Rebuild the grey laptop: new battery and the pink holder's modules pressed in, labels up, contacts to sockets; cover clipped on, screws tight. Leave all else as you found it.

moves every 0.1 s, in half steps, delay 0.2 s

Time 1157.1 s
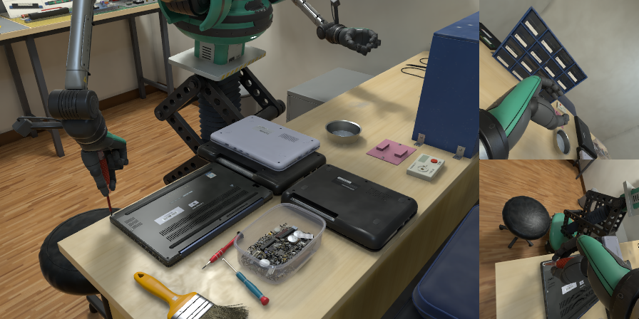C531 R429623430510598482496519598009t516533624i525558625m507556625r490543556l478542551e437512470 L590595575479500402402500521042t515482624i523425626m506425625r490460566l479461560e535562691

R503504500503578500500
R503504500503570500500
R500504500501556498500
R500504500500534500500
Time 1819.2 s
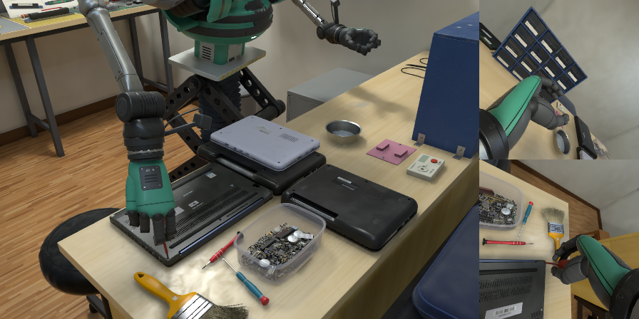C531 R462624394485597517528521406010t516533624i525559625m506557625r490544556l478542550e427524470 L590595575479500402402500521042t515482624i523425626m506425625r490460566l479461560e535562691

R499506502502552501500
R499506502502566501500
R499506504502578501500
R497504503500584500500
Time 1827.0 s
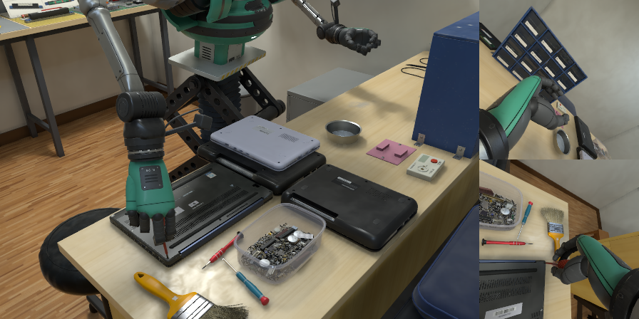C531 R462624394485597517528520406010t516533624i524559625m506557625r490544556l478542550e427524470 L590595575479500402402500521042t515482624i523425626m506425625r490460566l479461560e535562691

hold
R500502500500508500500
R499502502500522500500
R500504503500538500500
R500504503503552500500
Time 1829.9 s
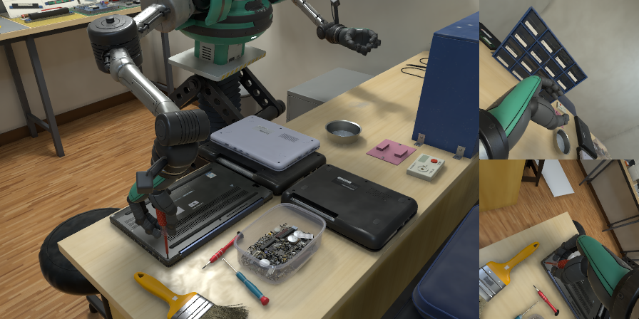C531 R463624396522597501410520539010t516533624i524559625m506557625r490544556l478542550e438560461 L590595575478500402402500522042t515482624i523425626m506425625r490460566l479461560e535562691

R499504502500502500500
R500504500500514500500
R500504500501530498500
R502504501501546498500
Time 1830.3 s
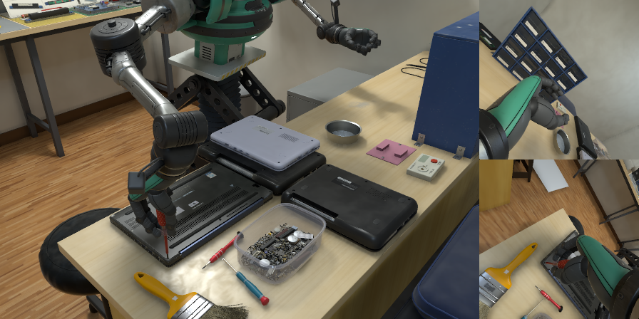C531 R463624396522597499413520545010t516533624i524559625m506557625r490544556l478542550e439561461 L590595575479500402402500521042t515482624i523425626m506425625r490460566l479461560e535562691

R502506501500558500500
R502504501502572501500
R502504501503582500500
R503504500501586498500
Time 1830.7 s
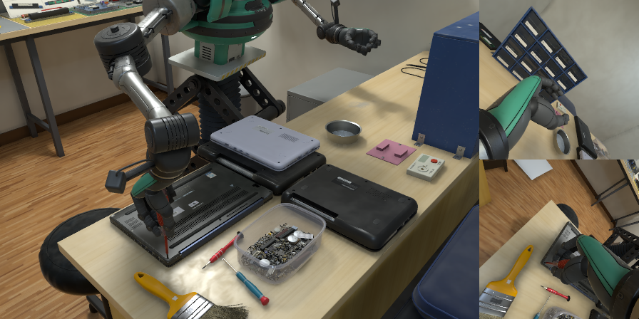C531 R463624396521597492430521569010t516533624i524559625m506557625r490544556l478542550e441563460 L590594575479500402402500521042t515482624i523425626m506425625r490460566l479461560e535562691

R502506501500582500500
R500504500503570500500
R500504500503556500500
R500504500500532500500
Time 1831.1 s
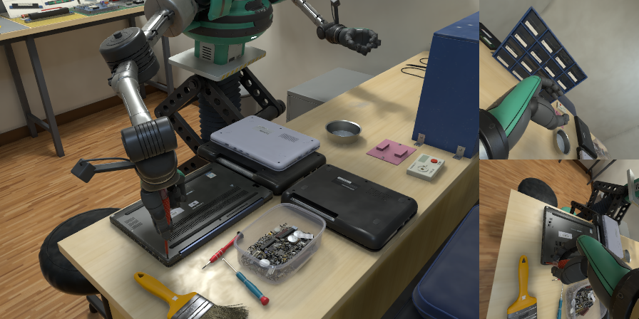C531 R464624396514597482480521596010t516533624i524559625m506557625r490544556l478542550e444565460 L590595575479500402402500521042t515482624i523425626m506425625r490460566l479461560e535562691

R500504500500512500500
hold
hold
R499494502
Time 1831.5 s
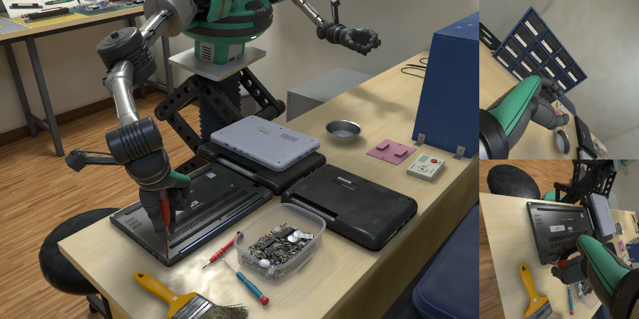C531 R463624396509597479506520598010t516533624i524559625m506557625r490544556l478542550e443566460 L590595575479500402402500521042t515482624i523425626m506425625r490460566l479461560e535562691

R499484502500494500500
R498484499500458500500
R498492499500418500500
R500498500500398500500
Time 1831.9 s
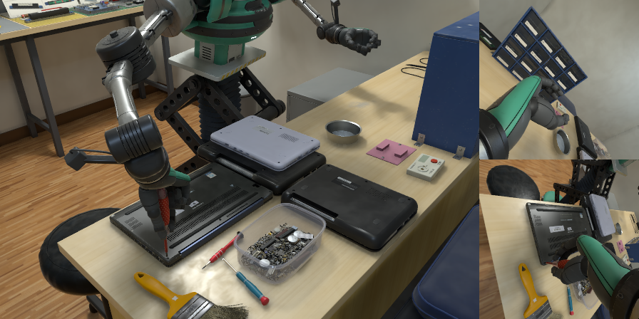C531 R463623396509597480504520598010t516533624i524559625m506557625r490544556l478542550e442565460 L590595575478500402402500522042t515482624i523425626m506425625r490460566l479461560e535562691

R498500499499394502500
R498500499499394502500
R498498499499394502500
R498498499500394500500
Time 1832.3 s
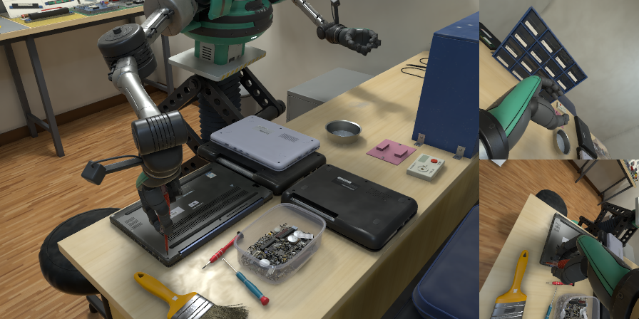C531 R464622396520597490443520579010t516533624i524559625m506557625r490544556l478542551e443563460 L590595575479500402402500521042t515482624i523425626m506425625r490460566l479461560e535562691

R498500499500394500500
R500500497500394500500
R500500497498394499500
R500498497498396499500
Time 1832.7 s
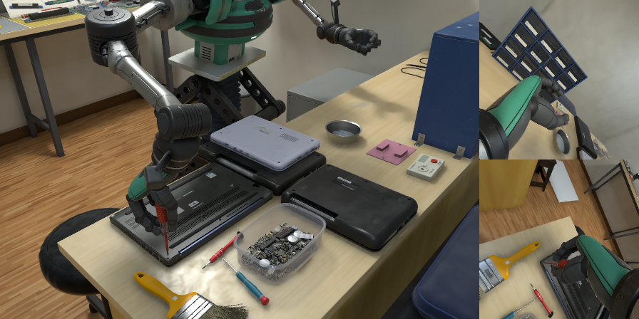C531 R463622396521597507403520516010t516533624i524559625m506557625r490544556l478542550e436553461 L590594575479500402402500521042t515482624i523425626m506425625r490460566l479461560e535562691

R500498497498396499500
R500498497498396499500
R498496496498396499500e486444524
R498498496498394499500
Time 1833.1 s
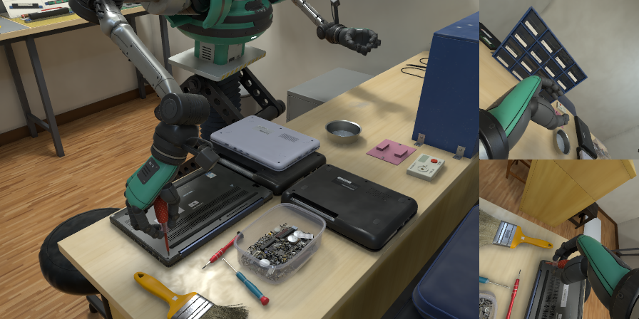C531 R463623396511597520420520444010t516533624i524559625m506557625r490544556l478542550e433533464 L590595575479500402402500521042t515482624i523425626m506425625r490460566l479461560e535562691

R501498496498396499500
R500500497498400499500i499493498
R501498496497406497500
R501498496497436497500
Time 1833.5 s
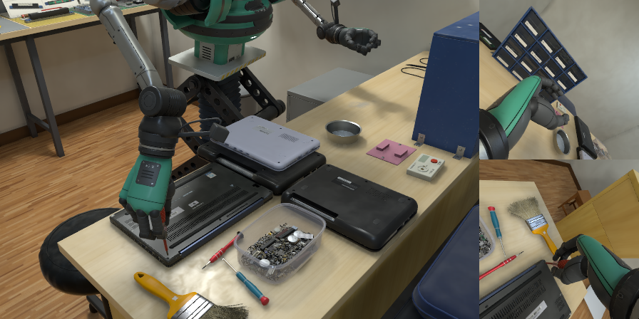C531 R462623395494597523482521404010t516533624i524559625m506557625r490544556l478542550e430523468 L590594575479500402402500521042t515482624i523425626m506425625r490460566l479461560e535562691

R501498496498472499500
hold
hold
R500502500
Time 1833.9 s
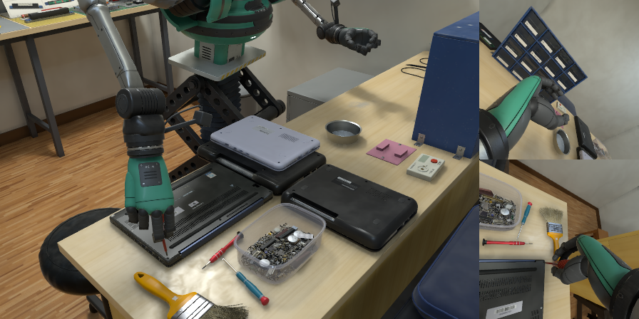C531 R462623395485597517528520406010t516533624i525559625m506557625r490544556l478542551e427523470 L590594575478500402402500522042t515482624i523425626m506425625r490460566l479461560e535562691

R502508501
R502510501
R500506500
R500504500
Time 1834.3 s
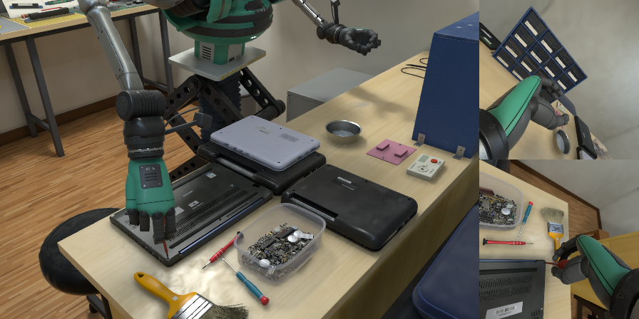C531 R462624395485597517528521406010t516533624i525559625m506557625r490544556l478542551e427523470 L590594575478500402402500522042t515482624i523425626m506425625r490460566l479461560e535562691

hold
hold
R500502500
R498500499
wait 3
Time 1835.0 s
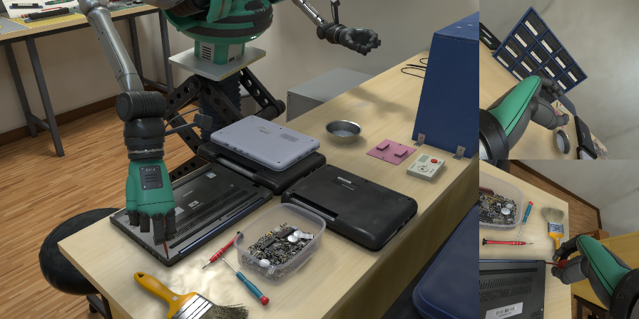C531 R462624395485597517528521406010t516533624i525559625m506557625r490544556l478542551e427524470 L590595575479500402402500521042t515482624i523425626m506425625r490460566l479461560e535562691

R500502500500508500500
R499502502500522500500
R500504503500538500500
R500504503502552501500
R499504504503564500500
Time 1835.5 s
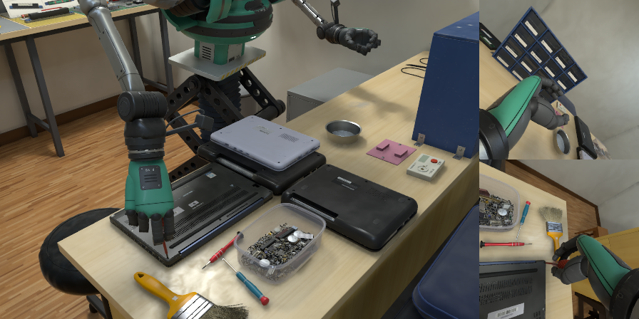C531 R462624395487598518521520404010t516533624i525559625m506557625r490544556l478542550e428523470 L590594575479500402402500521042t515482624i523425626m506425625r490460566l479461560e535562691

R499504504503576500500
R500506503502584501500
R500506503502584501500
R500506503502576501500
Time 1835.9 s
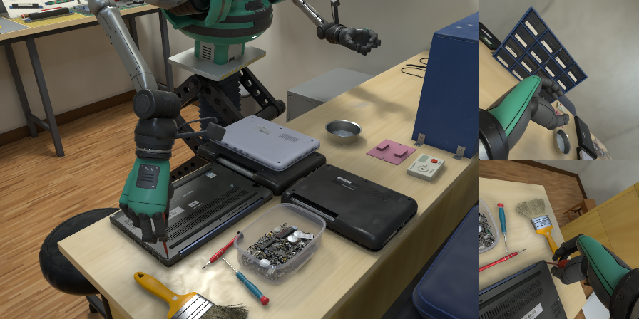C531 R462624395496597522477521405010t516533624i525559625m506557625r490544556l478542550e431524468 L590595575479500402402500521042t515482624i523425626m506425625r490460566l479461560e535562691

R500504503502564501500
R499504502502544501500
R500504500500522500500
Rt502518494i498493498
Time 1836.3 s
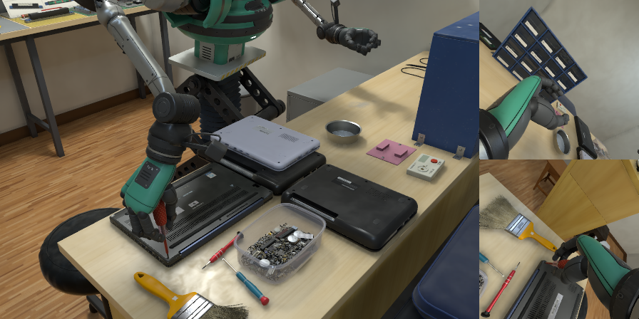C531 R462624396507597521431520430010t516533624i525559625m506557625r490544556l478542550e433530464 L590595575479500402402500521042t515482624i523425626m506425625r490460566l479461560e535562691

hold
hold
R500504500501508498500
R500504500501522498500
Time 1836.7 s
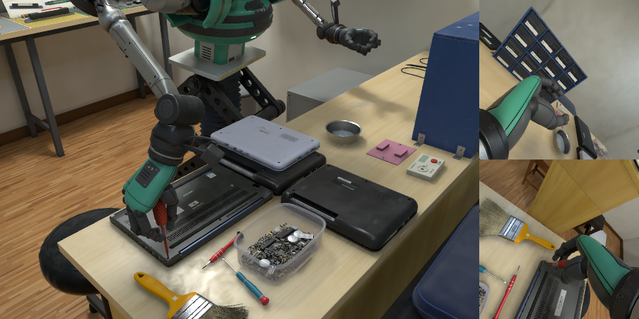C531 R462624396509598520425520437010t516533624i524559625m506557625r490544556l478542550e433531464 L590595575479500402402500521042t515482624i523425626m506425625r490460566l479461560e535562691

R500506500502538501500
R502504501502552501500
R500504503500564500500
R500504503500576500500
